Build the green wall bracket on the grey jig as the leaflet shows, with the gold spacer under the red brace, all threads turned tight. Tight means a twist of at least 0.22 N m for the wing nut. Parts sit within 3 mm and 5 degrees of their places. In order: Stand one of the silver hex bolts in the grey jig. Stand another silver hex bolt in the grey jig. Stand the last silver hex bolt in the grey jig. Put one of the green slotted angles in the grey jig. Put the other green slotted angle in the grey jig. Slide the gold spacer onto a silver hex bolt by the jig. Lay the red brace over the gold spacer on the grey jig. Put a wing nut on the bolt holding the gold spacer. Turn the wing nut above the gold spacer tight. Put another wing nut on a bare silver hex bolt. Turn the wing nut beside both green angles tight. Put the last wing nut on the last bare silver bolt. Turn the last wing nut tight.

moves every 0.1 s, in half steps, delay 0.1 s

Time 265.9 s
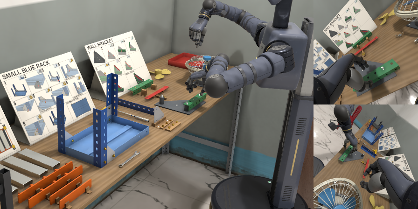C524 R561647800500600499443500418007t515531624i515563625m506543574r490540566l479539559e629622872 L557690737494600504586508450042t515482624i524425626m507425625r490460566l479461559e565647642

L472500518t501492499i500504499m500504499r500500499l500500499
L455498528t500497500i500502500m500502500r500500501l500501500
L445500534t500501500i500499500m500499500
L431500544m500499500r500500501l500500501e482492537
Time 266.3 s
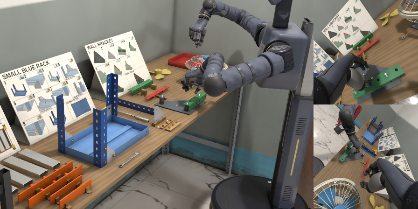C524 R561647800500600499443500418007t515531624i515563625m506543574r490540566l479539559e629622872 L548690742494600504586507450036t515478624i524427625m506427625r490460566l479461559e563647647

L419500552i500499500m500499500e478488547
L408498559502500501500e479490553
L404498560e481494560
L403500562e481494568
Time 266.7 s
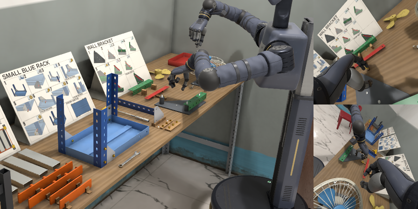C524 R561647800500600499443500418007t515531624i515563625m506543574r490540566l479539559e629622872 L529690754494600504586507450039t515480624i524426625m507426625r490460566l479461560e558645658

L403500562e483494572
L402500563e488496576
L403500562e491494582
L408500559e494492587
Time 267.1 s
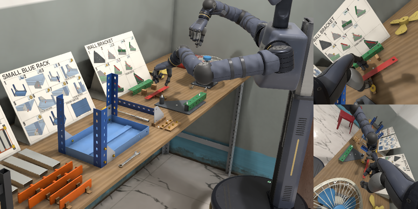C524 R561647800500600499443500418007t515531624i515563625m506543574r490540566l479539559e629622872 L509690767494600504586507450039t515480624i524426625m507426625r490460566l479461560e555643675

L414500555502500504500e500492584
L424502549
L435504542
L449504533
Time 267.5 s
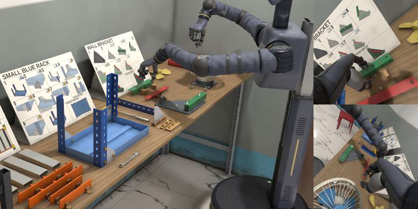C524 R561647800500600499443500418007t515531624i515563625m506543574r490540566l479539559e629622872 L492690778493600504586508450039t515480624i524426625m507426625r490460566l479461560e556642693

L461508524
L478514513
L493518505
hold
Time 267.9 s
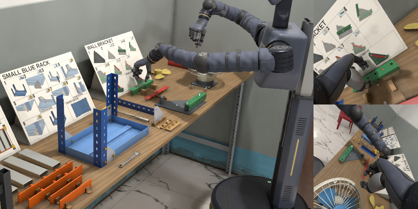C524 R561647800500600499443500418007t515531624i515563625m506543574r490540566l479539559e629622872 L487693781493600505586509450039t515480624i524426625m507426625r490460566l479461560e558642701

hold
hold
L501512498
L503522497
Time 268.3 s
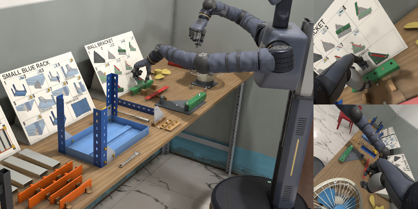C524 R561647800500600499443500418007t515531624i515563625m506543574r490540566l479539559e629622872 L487694781492600505586509450039t515480624i524426625m507426625r490460566l479461560e558643701

L501526496
L500524497
L500522500
L502516501
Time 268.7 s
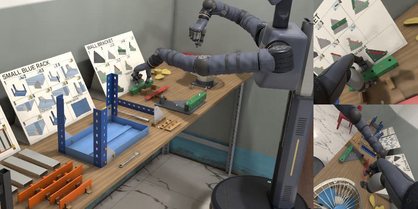C524 R561647800500600499443500418007t515531624i515563625m506543574r490540566l479539559e629622872 L487700781492600505586509450039t515480624i524426625m507426625r490460566l479461560e559646701

hold
hold
hold
L500496500
L500496500500502500500
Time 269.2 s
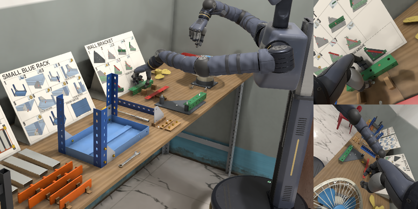C524 R561647800500600499443500418007t515531624i515563625m506543574r490540566l479539559e629622872 L487700781492600505586509450039t515480624i524426625m507426625r490460566l479461560e559646701

L500498500
L498502499
hold
hold
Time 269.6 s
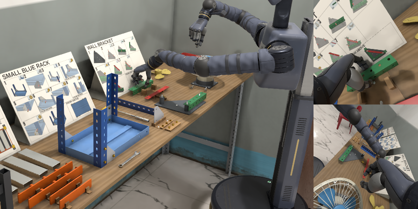C524 R561647800500600499443500418007t515531624i515563625m506543574r490540566l479539559e629622872 L487700781492600505586509449039t515480624i524426625m507426625r490460566l479461560e559646701

hold
Lt500495500i500505500m500505500
hold
Li500505500m500505500
Lt500496500i500505500m500505500
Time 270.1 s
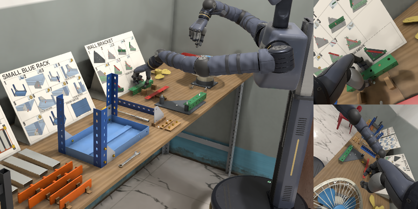C524 R561647800500600499443500418007t515531624i515563625m506543574r490540566l479539559e629622872 L487700781492600505586509449030t515476624i524431626m507431625r490460566l479461560e559646701

Lt500501500i500501500m500501500
Lt501491498i499504499m500503499r500500498l500500499
Lt502482495i499507498m499507497r500500497l501500497
Lt502477493i499510497m499509496
L500496500m499509496r500500497l501499497
L500490500t502478494i499511497m500510497r500500497l501500497
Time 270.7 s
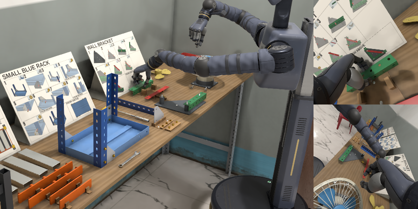C524 R561647800500600499443500418007t515531624i515563625m506543574r490540566l479539559e629622872 L487700781492600505586509449027t515474624i524432625m506432625r490460564l479461557e559646701

L500486500r500500497
Lm500510497r500500497l500500498
L503496500r500500497l500500498
hold
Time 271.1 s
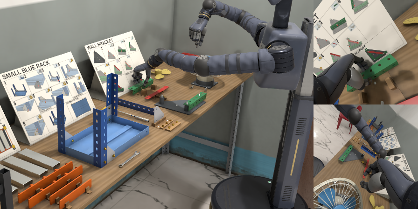C524 R561647800500600499443500418007t515531624i515563625m506543574r490540566l479539559e629622872 L487699781492600505586509449027t515474624i524432625m506432625r490460560l479460554e559646701

Lr500499498l500499498
L500490500
L500474500
L501456496500502500500r499499499l500499499
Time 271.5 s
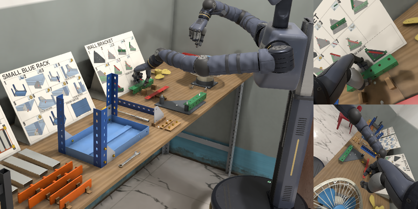C524 R561647800500600499443500418007t515531624i515563625m506543574r490540566l479539559e629622872 L487698781492600505586509449027t515474624i524432625m506432625r491460558l479460552e558645701

L502444488500510500500e487470476
L503444469500522500500e483472449
L508454438498534499500r500499499l500499499
L512468415498546499500
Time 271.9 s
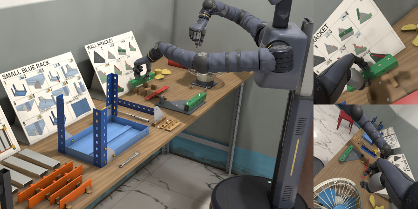C524 R561647800500600499443499418007t515531624i515563625m506543574r490540566l479539559e629622872 L487688778492600505581509443027t515474624i524432625m506432625r490459557l478459552e556640695

L515480402501558498500
L519490401501564498500
L526494404501566498500
L538494412498566499500
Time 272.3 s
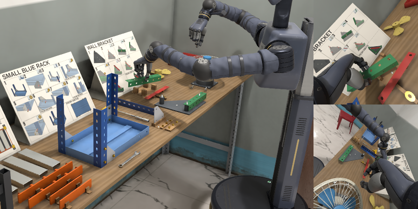C524 R561647800500600499443500418007t515531624i515563625m506543574r490540566l479539559e629622872 L490683759495600507554508416027t515474624i524432625m506432625r490458556l478458551e555642674

L552494421498568499500
L565496429500568497500e512506449
L576496439500568497500
L582498447498564499500
